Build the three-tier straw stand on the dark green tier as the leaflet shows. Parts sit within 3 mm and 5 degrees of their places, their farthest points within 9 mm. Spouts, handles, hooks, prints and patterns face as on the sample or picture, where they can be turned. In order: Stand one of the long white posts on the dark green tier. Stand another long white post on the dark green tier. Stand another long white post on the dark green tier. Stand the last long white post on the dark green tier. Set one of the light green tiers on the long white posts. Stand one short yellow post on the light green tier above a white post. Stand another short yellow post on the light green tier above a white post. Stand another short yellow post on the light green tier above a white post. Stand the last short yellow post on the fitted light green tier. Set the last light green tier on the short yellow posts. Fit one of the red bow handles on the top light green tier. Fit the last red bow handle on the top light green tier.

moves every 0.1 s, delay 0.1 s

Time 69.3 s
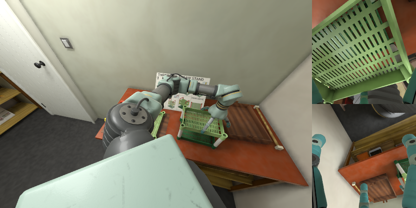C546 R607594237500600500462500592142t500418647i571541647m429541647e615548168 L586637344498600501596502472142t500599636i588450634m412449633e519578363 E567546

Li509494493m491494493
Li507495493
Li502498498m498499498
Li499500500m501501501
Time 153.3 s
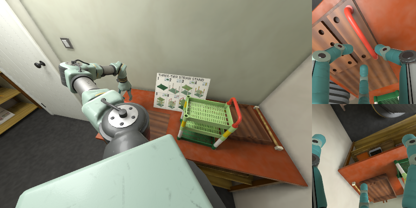C546 R608594237500600500462500592142t500418647i571541647m429541647e616549168 L444640407501600500527500596046t500531647i527484647m473484647e419555346 E567546

hold
hold
hold
hold
L500505498e502506502
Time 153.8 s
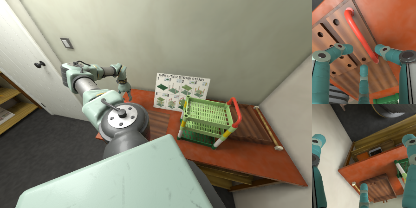C546 R608594237500600500462500592142t500418647i571541647m429541647e616549168 L443641407500600500526500596046t500531647i527484647m473484647e419556346 E567546

L500512498e502510501
L500523498500499500500
L500529498
L499530498
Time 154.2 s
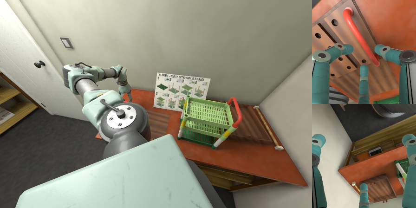C546 R608594237500600500462500592142t500418647i571541647m429541647e616549168 L443648407500600500526500597046t500531647i527484647m473484647e420558347 E567546

L500526498
L499517498
hold
hold
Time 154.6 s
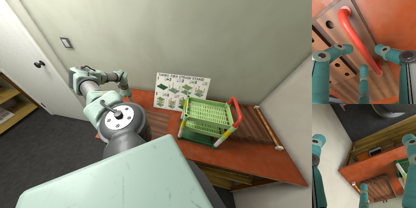C546 R608594237500600500462500592142t500418647i571541647m429541647e616549168 L443653407500600500526500597046t500531647i527484647m473484647e421561348 E567546

hold
hold
Lt500496500i496502500m504502500
Lt500488500i489506500m511506500
Lt500488500i489506500m511506500
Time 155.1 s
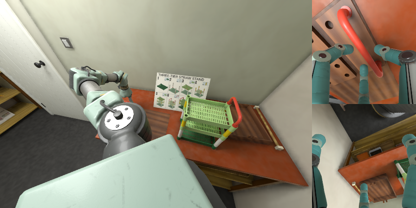C546 R608594237500600500462500592142t500418647i571541647m429541647e616549168 L443654407500600500526500597038t500527647i523486647m477486647e421561348 E567546

Lt500488500i489507500m511507500
Lt500496498i494504497m506504497
Lt500486493i482511489m519511489
Lt500475484i470518476m531518475
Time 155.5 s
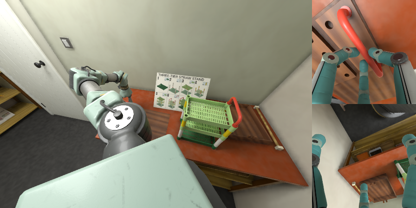C546 R608594237500600500462500592142t500418647i571541647m429541647e616549168 L443654407500600500526500597014t500517646i512492644m489492645e421561348 E567546

Lt500469479i466520469m535521468
Lt500470480i469519471m530520471
Li471519473m527519474
L499496498t500471481
L499489498
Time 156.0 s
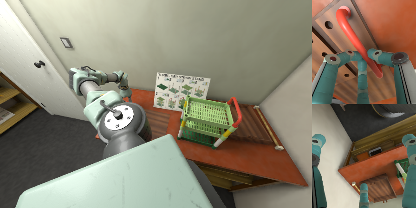C546 R608594237500600500462500592142t500418647i571541647m429541647e616549168 L443653407500600500526500597007t500516645i507492643m494493642e421561348 E567546

L500480498
L505467496e495485497
L512456493500501501500e493483495
L526451486500507501500
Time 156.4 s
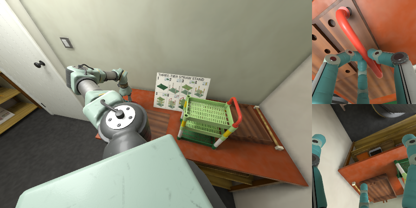C546 R608594237500600500462500592142t500418647i571541647m429541647e616549168 L444646406500600500526500597007t500516645i507492643m494493642e420558346 E567546

L539450480500514500500
L550452474500520500500
L556454471500524500500
L559456470500526500500
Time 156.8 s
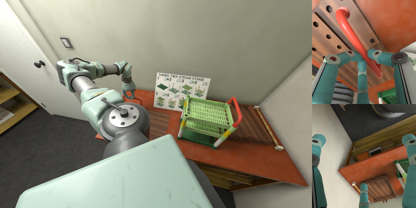C546 R608594237500600500462500592142t500418647i571541647m429541647e616549168 L460630399500600500545500589007t500516645i507492643m494493642e418550345 E567546

L560458469500527500500e512486511
L560459468499527500500e514489513
L560459468499527500500e519492517
L560459468499527500500e521493519
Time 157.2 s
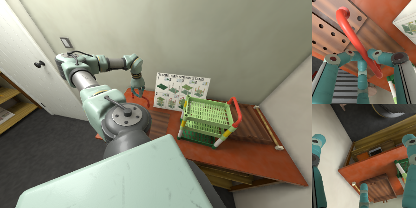C546 R608594237500600500462500592142t500418647i571541647m429541647e616548168 L476619391499600500565500576007t500516645i507492643m494493642e421546348 E567546

L560459468500527500500
L560459469500527500500
L560459468500527500500
L560459468499527500500
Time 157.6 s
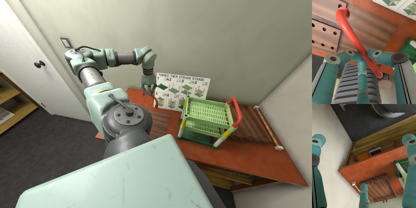C546 R608594237500600500462500592142t500418647i571541647m429541647e616549168 L497606381499600501586500551007t500516645i507492643m494493642e429545355 E567546

L560459468499527499500
L560459468499527499500
L560459469500527499500
L560459468500527500500
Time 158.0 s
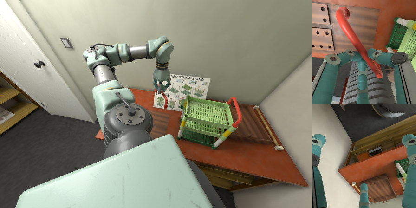C546 R608594237500600500462500592142t500418647i571541647m429541647e616549168 L513595373500600500596500528007t500516645i507492643m494493642e444546364 E567546

L560460468500527500500
L561462467499527500500
L562465467499526500500
L559474468499526500500
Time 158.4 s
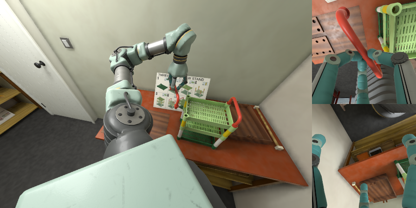C546 R608594237500600500462500592142t500418647i571541647m429541647e616549168 L532584363500600500600500499007t500516645i507492643m494493642e468552372 E567546

L552486471500526500500
L536501479500522500500
L520512487500516500500
L508514494
